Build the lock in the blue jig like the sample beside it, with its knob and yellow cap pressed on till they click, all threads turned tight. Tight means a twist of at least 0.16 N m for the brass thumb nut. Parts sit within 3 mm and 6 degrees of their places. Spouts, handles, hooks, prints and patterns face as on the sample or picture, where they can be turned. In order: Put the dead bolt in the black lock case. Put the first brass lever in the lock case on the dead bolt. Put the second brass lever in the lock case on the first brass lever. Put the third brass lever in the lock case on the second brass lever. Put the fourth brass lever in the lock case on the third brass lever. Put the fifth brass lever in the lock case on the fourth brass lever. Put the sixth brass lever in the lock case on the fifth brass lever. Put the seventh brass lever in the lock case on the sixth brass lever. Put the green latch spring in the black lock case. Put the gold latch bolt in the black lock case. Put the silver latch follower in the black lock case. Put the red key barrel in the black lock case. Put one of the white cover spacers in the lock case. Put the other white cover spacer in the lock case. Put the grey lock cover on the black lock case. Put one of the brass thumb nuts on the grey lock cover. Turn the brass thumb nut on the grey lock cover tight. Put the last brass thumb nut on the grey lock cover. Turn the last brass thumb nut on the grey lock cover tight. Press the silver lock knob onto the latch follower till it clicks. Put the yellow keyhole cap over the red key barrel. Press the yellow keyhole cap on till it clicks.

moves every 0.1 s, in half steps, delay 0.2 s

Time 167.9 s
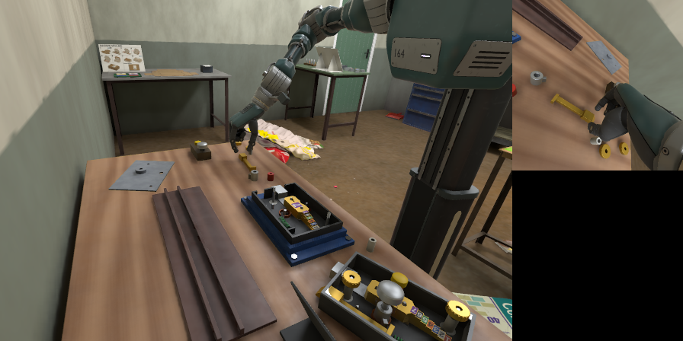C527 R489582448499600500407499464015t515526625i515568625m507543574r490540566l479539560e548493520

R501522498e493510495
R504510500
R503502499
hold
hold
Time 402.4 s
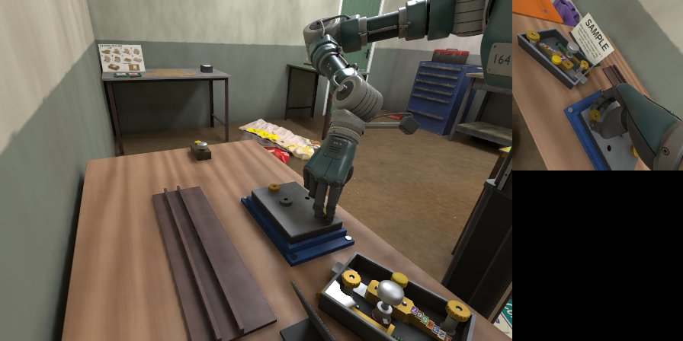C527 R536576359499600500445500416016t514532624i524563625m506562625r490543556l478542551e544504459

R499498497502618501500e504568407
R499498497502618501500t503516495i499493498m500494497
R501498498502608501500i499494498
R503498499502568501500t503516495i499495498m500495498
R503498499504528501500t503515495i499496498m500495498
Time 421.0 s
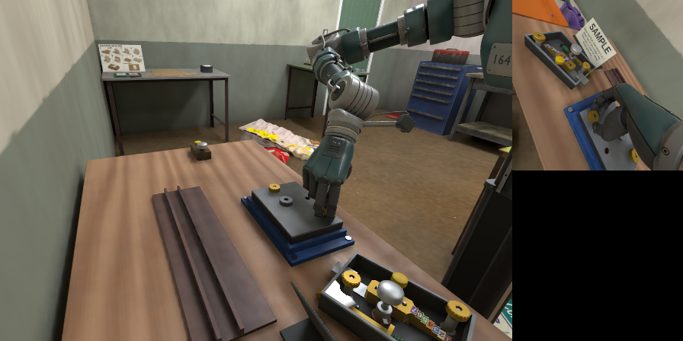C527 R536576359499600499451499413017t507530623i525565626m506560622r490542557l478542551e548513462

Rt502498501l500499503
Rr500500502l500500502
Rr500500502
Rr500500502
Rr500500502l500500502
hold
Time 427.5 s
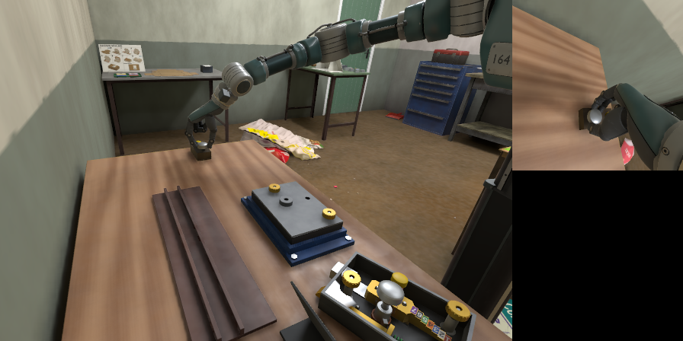C527 R458579446499600500400499506026t515525625i524565626m507566626r490540566l479539560e556505478

Rt504532488i498486495m499486494l501500497
Rt503530489r500500497l501500497
Ri498485495r500500497
Rl500500498
Rr500500497l500500498
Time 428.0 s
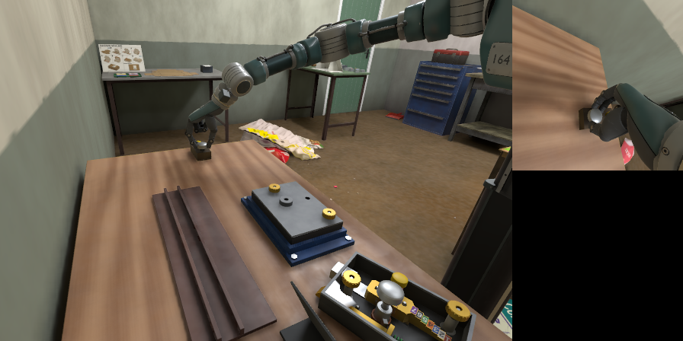C527 R458579446499600500400499506022t515528624i524566625m505566625r490540562l479539556e556505478

R503494499
R503478497r500501497l500501498
R507460494
R517454479
R531460463i497485495r499501498l500501498
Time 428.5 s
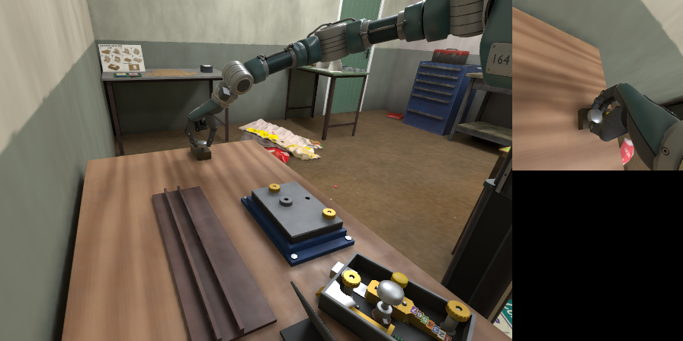C527 R458577446499600500400499507022t515528624i525565625m505566625r490540559l479540553e556505478

R550468438e503486510
R562470421e505486510
R571472410r500501499l500501499
R571476410
R564480417
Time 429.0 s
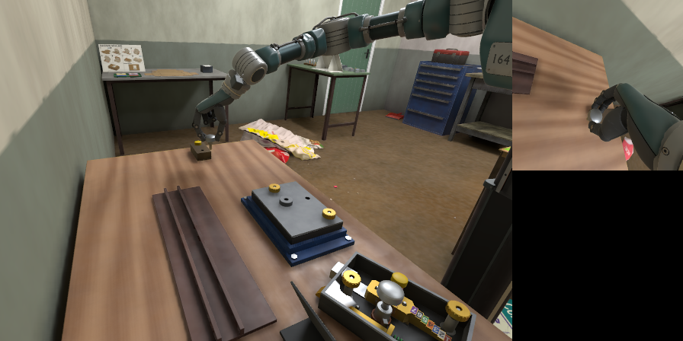C527 R468568433499600500400499507022t515528624i524565625m505566625r490542556l478541551e558501482

R552484432
R537488454
R527492468
R527494468
R534492455e490498488
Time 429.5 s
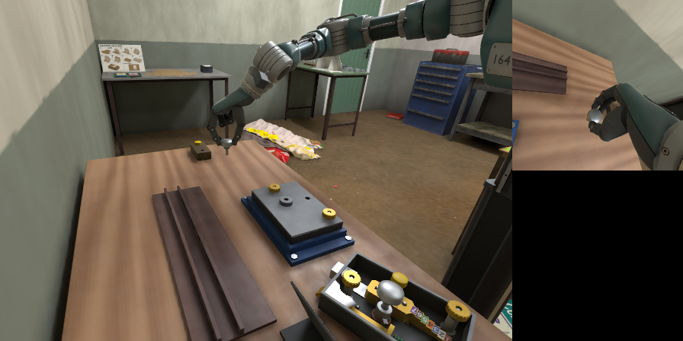C527 R481564417499600500400499507022t515528624i524565625m505565625r490542556l478542551e557501481

R547490439e484496481
R555488429e481502476
R550490436
R538492450
R529494464
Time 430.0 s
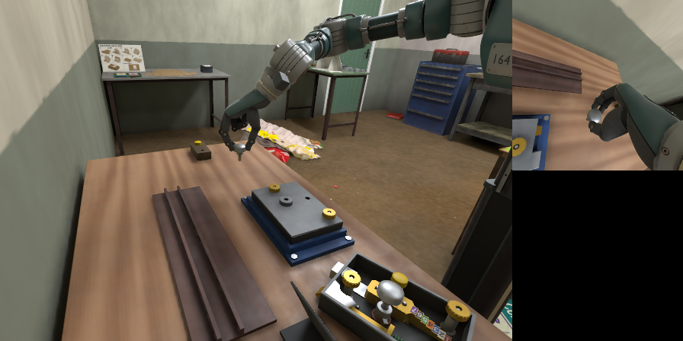C527 R491562403499600500400499506022t515528624i524565625m505565625r490542556l478542551e554502477

R527496470
R535496458
R549496440
R563496419e473514447
R569496409501500498500e469514435
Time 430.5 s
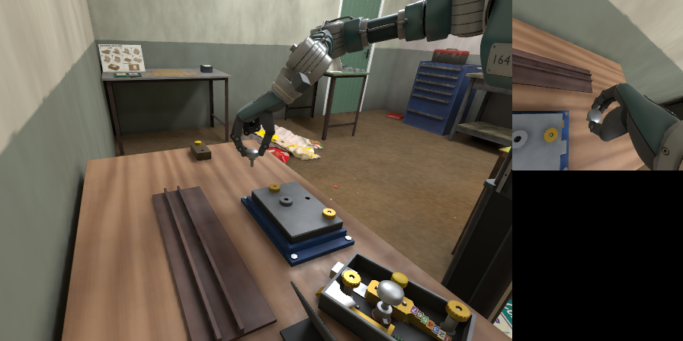C527 R499561393499600500400499507022t515528624i524565625m505565625r490542556l478542551e551504472

R569496409e472520427
R564500417e478520429
R552510438e487522446
R535518458e493518463
R519522479e499516480
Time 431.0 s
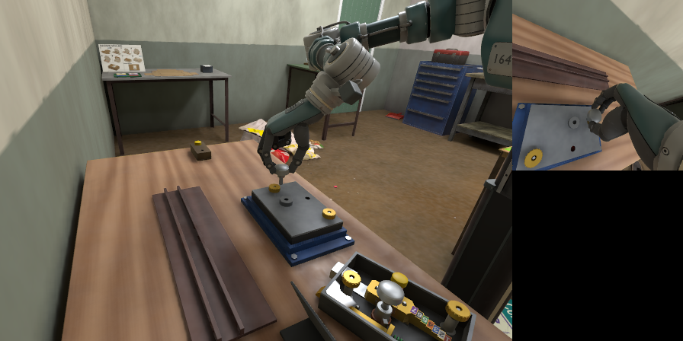C527 R515561372500600500400500507022t515528624i524565625m505565625r490542556l478542551e544509456

R508518490e501508492
R503510499
hold
hold
hold
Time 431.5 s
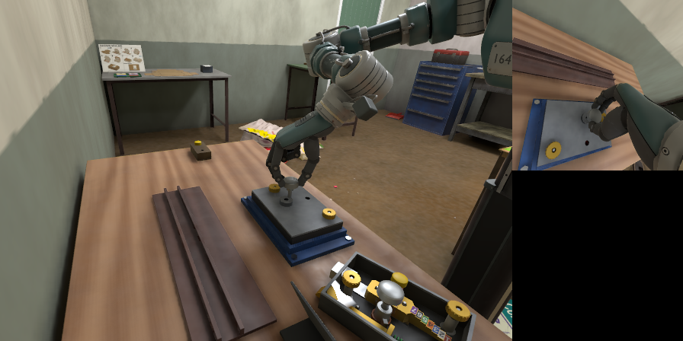C527 R518565369500600500400500507022t515528624i524565625m505565625r490542556l478542551e544512450

hold
hold
R501500498
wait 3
R499500497499498502500
R496500499499496502500
R496502500
R499504502
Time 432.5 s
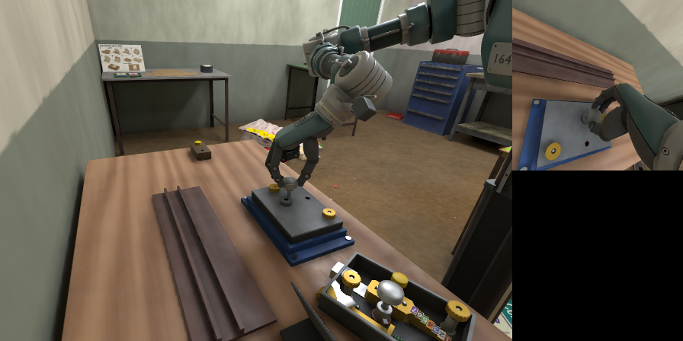C527 R517565368499600500400499506022t515528624i524565625m505565625r490542556l478542551e544512451

R499508502
R499508502
R499508502
R503506499
Ri497484495m501487495r500501500
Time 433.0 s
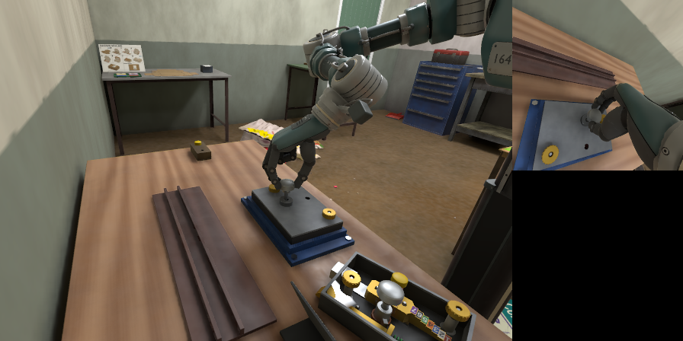C527 R516567369499600500400499505022t515528624i524565625m505565625r490542556l478542551e544512452

hold
hold
hold
hold
R503508499500498500500
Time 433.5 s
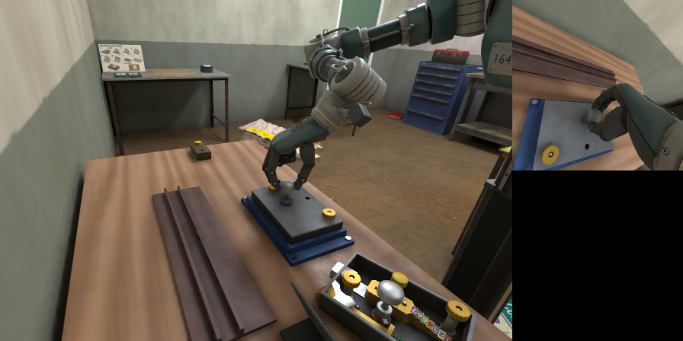C527 R516568369499600500400499505022t515528624i524565625m506565625r490543556l478542551e544513452

R503518499
R503518499500498500500
R503510499
hold
R501500498
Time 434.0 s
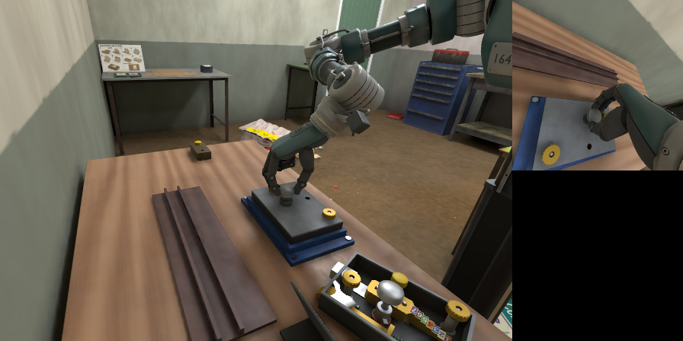C527 R516571369500600500400500504022t515528624i524565625m506565625r490543556l478542551e545514452

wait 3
R501502498
R501506498
R501512498
R501518498
R503522499
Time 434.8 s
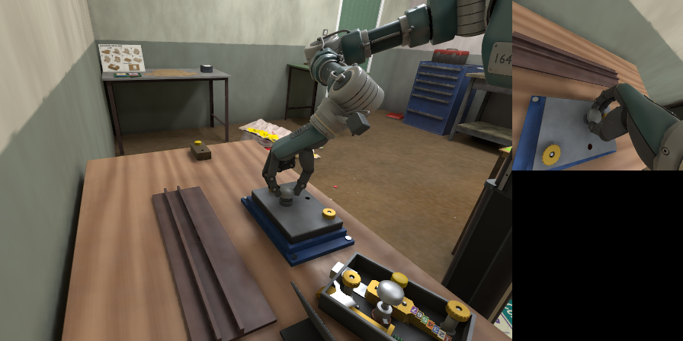C527 R516571369499600500400499504022t515528624i524565625m506565625r490543556l478542551e545514452

R503526499
R503530499i498486496
R502534501
R502534501
R503536499
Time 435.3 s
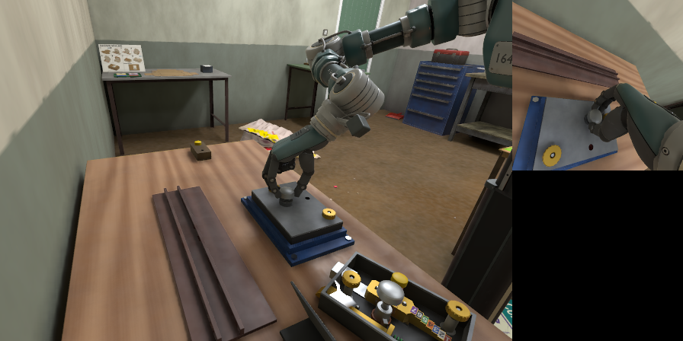C527 R516572369498600499400498504022t514527624i524564625m506564624r490543556l478542551e545515452

hold
hold
R502524501
R502514501e499496504
R503506499
R503500499
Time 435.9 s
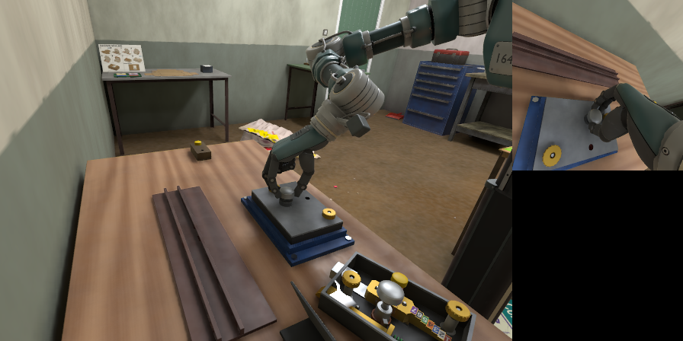C527 R516572369498600499400498504022t514527624i524564625m506564624r490543556l478542551e546515452

R503496499
R503494499
hold
hold
R503496499499494502500
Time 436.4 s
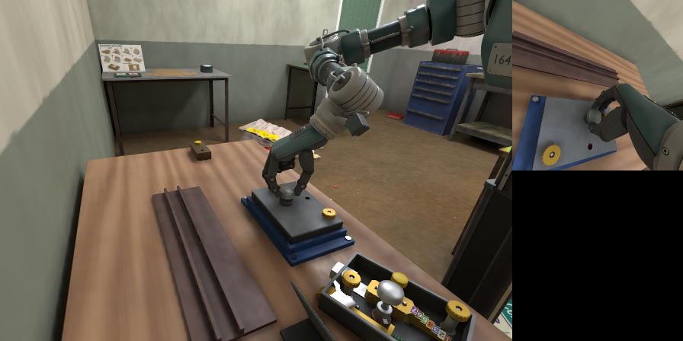C527 R516572369500600500400500504022t514527624i524564625m506564625r490543556l478542551e545514452

R501500498500488500500
R501500496500490500500
hold
hold
Rt501516496i499493498m500494498
